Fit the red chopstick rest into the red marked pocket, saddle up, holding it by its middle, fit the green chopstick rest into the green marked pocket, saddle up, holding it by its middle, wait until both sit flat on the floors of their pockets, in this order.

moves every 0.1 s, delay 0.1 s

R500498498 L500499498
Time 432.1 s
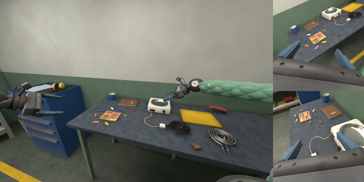C520 R557572411427556539544495590110e680535293 L397563362558545568555540427110e332624239

Re500507506
Re501514507
Re501517508
Re501518508
R499498499e501517508 L499498499
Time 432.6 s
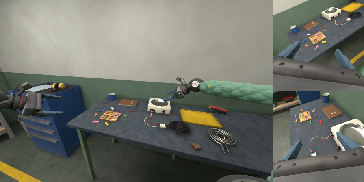C520 R557572411427555539544495590110e681539293 L397563362558546568555540427110e332624239

Re500517509
Re500518509
Re501518507
Re499516509
Re499517509
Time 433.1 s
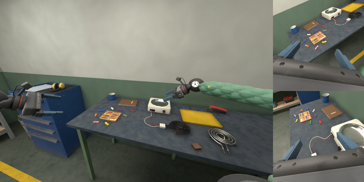C520 R557572411427555539544495590110e681547295 L396563362558546568555540427110e332624239

Re500515507
Re499515508
Re498514509
hold
hold
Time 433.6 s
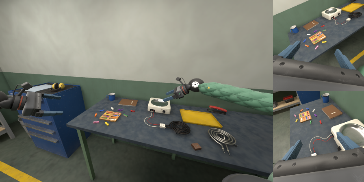C520 R557572411427556539544495590110e682555296 L396563362558546568555540427110e332624239

hold
hold
R496499501500500500491
R492501504
R489502506500500499500
R487502507500499499482
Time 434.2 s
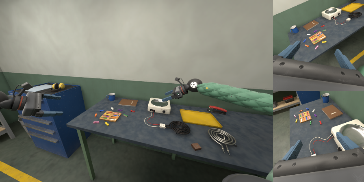C520 R555573412427556539544495590101e681555298 L396563362558546568555540427110e332624239

R478505513499499498500
R467509519498499498491
R458514525498499497500
R456517527498499497490
R455519527498498497500
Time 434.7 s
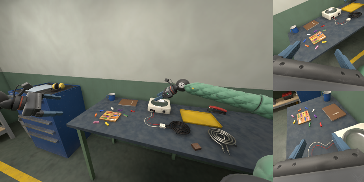C520 R539579422428560536542496591073e674558316 L397563362558546568555540427110e332624239

R456520526499498498491
R456523526499499498500
R457526525498499497490
R458530524498499497500e463516546
R460531523499499498491
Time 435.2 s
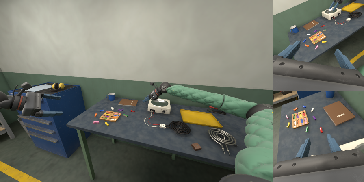C520 R517592436430564531539498592053e658566342 L397563362557546568555540427110e333624238

R462535522499499498500
R467538519498499497490
R473538515498499497500
R478535511499499497500
R486530506499499498500
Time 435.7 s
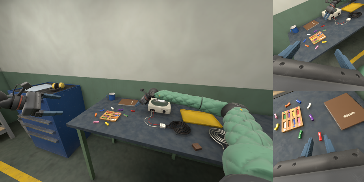C520 R500611447432569527537500593034e642573358 L397563361558546568555540427110e333624238

R492522502499499499500
R496512500
R498503499
hold
R500497499
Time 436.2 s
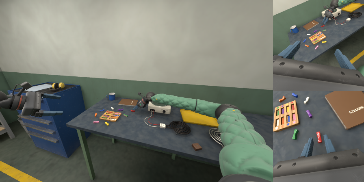C520 R497620448433570525536500593034e637577362 L397563361558546568555540427110e333624238

hold
hold
R500497498
R500496498
R500496498
hold
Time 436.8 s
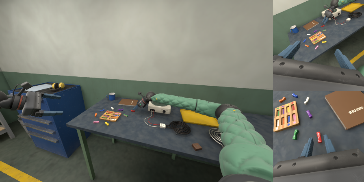C520 R497619448433570525536500593034e638577362 L397563361558546568555540427110e333624238

hold
R494505501500500499500
R488511503500499499492
R485514503e482506513
R486513504
R490508503
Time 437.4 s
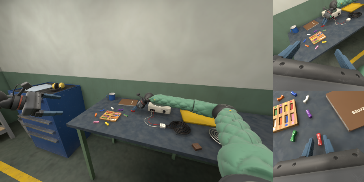C520 R493624449433570525535500594026e634579364 L397563361558546568555540427110e333624238

R493506501
hold
hold
hold
R499498499501500500484
hold
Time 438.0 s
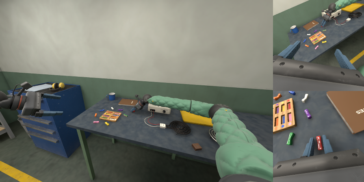C520 R490627451433570525535500594026e632580366 L397563361558546568555540427110e333624238

R500498498500500500500
R500498498
hold
hold
R500498499500500500496
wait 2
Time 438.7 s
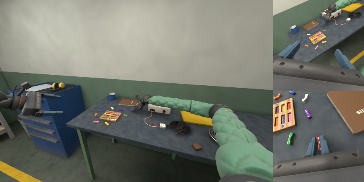C520 R490627451433570525535500594013e632580366 L397563361558546568555540427110e333624238

R498490498
R495482498501499501500
R486475496502499503500
R475473494502498505500
R463474493501498504500
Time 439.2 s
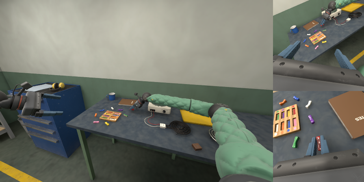C520 R484619450430567525533499594013e629579367 L397563361558546568555540427110e333624238

R455478492501498503500
R449484490501498503500
R448490490e460504522
R447495490501498501500e457504522
R448497491501498500500
